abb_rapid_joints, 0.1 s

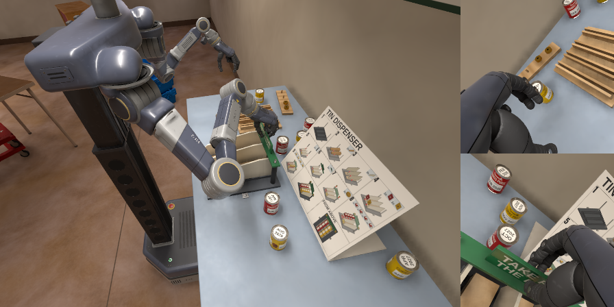R joints 38 56 -86 113 22 -91 64, 472 -92 159, 4 -2 -100, 100 -1 4, 11, tips 15 33 124, 24 59 126, 7 59 126, -10 43 56, -22 42 51. L joints 88 49 -55 103 68 -92 -26, 410 411 213, 0 -1 -100, -94 35 0, 57, tips 15 -11 125, 23 -83 125, 6 -83 126, -10 -40 66, -21 -39 60. Torso joints 671. Base. Camera 247 -748 720, 9 71 -69, 98 -17 -5
T_ROB_R: MoveAbsJ [37.7,56.2,-86.4,112.7,22.4,-90.6,64.4], vmax, fine, tool0;
T_ROB_R: g_MoveTo 11.3;
T_ROB_R: Set_thumb [14.8,32.5,124.2];
T_ROB_R: Set_index [23.9,58.7,125.6];
T_ROB_R: Set_middle [6.8,59.0,125.6];
T_ROB_R: Set_ring [-10.3,42.7,56.2];
T_ROB_R: Set_little [-22.2,41.6,50.6];
T_ROB_L: MoveAbsJ [88.3,49.4,-54.6,103.1,68.5,-92.4,-26.0], vmax, fine, tool0;
T_ROB_L: g_MoveTo 56.9;
T_ROB_L: Set_thumb [15.2,-11.0,124.6];
T_ROB_L: Set_index [23.4,-82.7,125.5];
T_ROB_L: Set_middle [6.5,-83.1,125.9];
T_ROB_L: Set_ring [-10.0,-40.5,65.7];
T_ROB_L: Set_little [-21.1,-39.1,59.8];
Set_torso [671.2];
Set_base [0.0,0.0,0.0];

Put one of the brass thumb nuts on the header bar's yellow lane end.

T_ROB_R: MoveAbsJ [38.1,60.2,-81.0,115.9,28.9,-93.9,61.1], vmax, fine, tool0;
T_ROB_R: g_MoveTo 20.6;
T_ROB_R: Set_thumb [14.8,29.0,124.1];
T_ROB_R: Set_index [23.9,65.0,125.6];
T_ROB_R: Set_middle [6.7,65.3,125.6];
T_ROB_R: Set_ring [-10.3,41.0,61.9];
T_ROB_R: Set_little [-21.3,40.0,55.2];
T_ROB_L: MoveAbsJ [81.7,49.0,-57.8,100.6,60.5,-85.6,-17.5], vmax, fine, tool0;
T_ROB_L: g_MoveTo 57.1;
T_ROB_L: Set_thumb [15.3,-11.0,124.6];
T_ROB_L: Set_index [23.4,-82.9,125.5];
T_ROB_L: Set_middle [6.5,-83.2,125.8];
T_ROB_L: Set_ring [-10.0,-40.4,65.8];
T_ROB_L: Set_little [-21.2,-39.2,59.5];
Set_base [0.0,0.1,0.0];
